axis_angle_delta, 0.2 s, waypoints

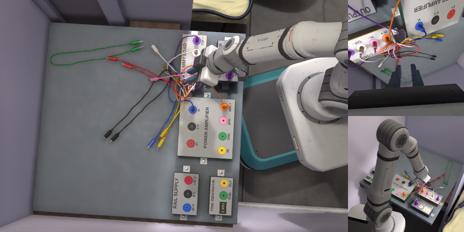R 443 -173 161, 55 -3 -83, 44 86 26, 21. Base. Camera 551 51 1427, -2 -9 -100, -96 27 -1

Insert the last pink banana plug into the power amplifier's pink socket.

position: 1.0 -0.5 0.3; rotation: 0.29 0.02 -0.96 14.7
base: 0.0 0.0 0.0
